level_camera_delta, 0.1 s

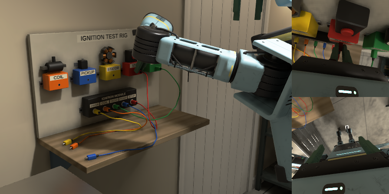R 367 29 1205, 0 100 0, 81 0 58, 110. L -29 247 1332, -38 83 40, 72 -1 70, 12. Camera 1383, 0 26 96, 100 0 0

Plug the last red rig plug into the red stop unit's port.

R498501502500500500500 L496503505501500500510
